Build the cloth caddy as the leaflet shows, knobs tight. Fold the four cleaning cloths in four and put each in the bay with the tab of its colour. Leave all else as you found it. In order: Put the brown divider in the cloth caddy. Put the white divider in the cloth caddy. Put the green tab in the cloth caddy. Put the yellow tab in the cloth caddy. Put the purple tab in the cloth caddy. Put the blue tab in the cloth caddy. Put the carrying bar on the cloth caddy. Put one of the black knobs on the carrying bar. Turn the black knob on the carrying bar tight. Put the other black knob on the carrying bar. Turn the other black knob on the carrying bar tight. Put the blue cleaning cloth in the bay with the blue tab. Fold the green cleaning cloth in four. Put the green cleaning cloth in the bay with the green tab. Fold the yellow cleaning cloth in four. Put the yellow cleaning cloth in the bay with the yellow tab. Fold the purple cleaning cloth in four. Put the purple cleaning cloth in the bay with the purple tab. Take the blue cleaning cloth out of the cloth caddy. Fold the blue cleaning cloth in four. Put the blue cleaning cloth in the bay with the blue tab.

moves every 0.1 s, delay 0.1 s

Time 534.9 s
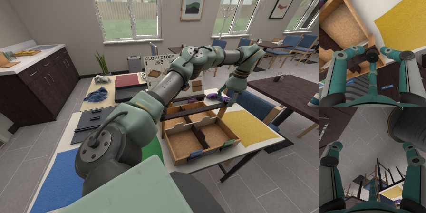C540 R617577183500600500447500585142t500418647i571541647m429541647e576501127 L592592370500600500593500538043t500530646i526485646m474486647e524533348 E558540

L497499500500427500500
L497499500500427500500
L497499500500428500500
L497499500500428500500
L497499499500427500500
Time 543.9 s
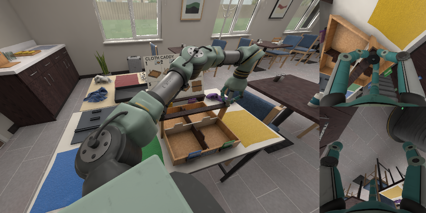C540 R617577183500600500447500585142t500418647i571541647m429541647e576501127 L592592370500600500599500484028t500520644i514489644m473496646e524533348 E558540

Lt500503500i504498500m499497500
Lt500507501i508497501m498494500
Li508498502m500493500
Lt500505502i507498503m501494501
Li505499502m502496501
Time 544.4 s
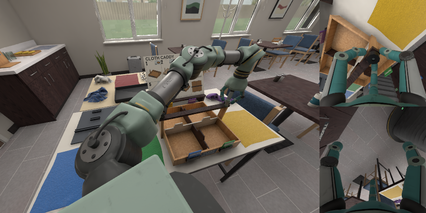C540 R617577183500600500447500585142t500418647i571541647m429541647e576501127 L592592369500600500599500483040t500528646i523486646m473488646e524533348 E558540

Lt500502501
Lm501499500
hold
Lm500499500
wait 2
L498498498500496500500
L498498496500492500500
L498498496500486500500
L498499497500482500500
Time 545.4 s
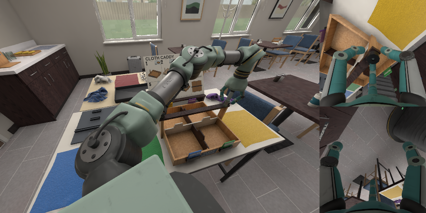C540 R617577183500600500447500585142t500418647i571541647m429541647e576501127 L592592369500600500599500488043t500530647i525485647m474485647e524533348 E558540

L498499499500479500500
L498499500500477500500
L498499500500476500500
L498499500500476500500
L498499500500476500500
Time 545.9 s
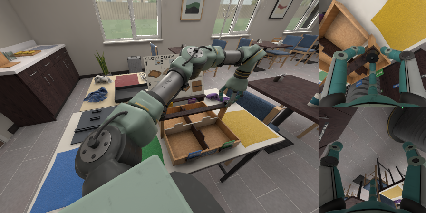C540 R617577183500600500447500585142t500418647i571541647m429541647e576501127 L592592369500600500599500515043t500530647i525485647m474485647e524533348 E558540

L498499500500477500500
L498499500500479500500
L498499500500483500500
hold
hold
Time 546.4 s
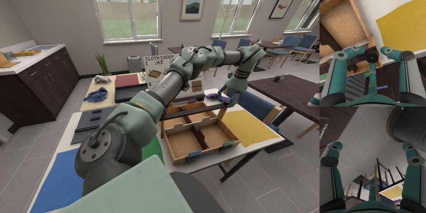C540 R617577183500600500447500585142t500418647i571541647m429541647e576501127 L592592369500600500592500540043t500530647i525485647m474485647e524533348 E558540

L498499499
hold
hold
hold
Lt500496500i496502500m504502500
Lt500495500m505503500
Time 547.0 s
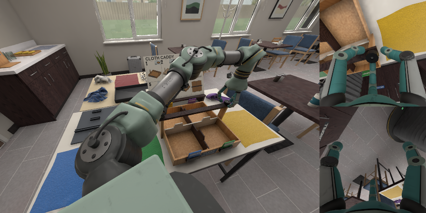C540 R617577183500600500447500585142t500418647i571541647m429541647e576501127 L592592369500600500590500544042t500529647i525486647m475485647e524533348 E558540

Lt500497499i496502499m504502499
Lt500489496i486508494m515508494
Lt500497499i496502498m504502498
Lt500490497i488507495m513508494
Lt500484492i477513486m525514485
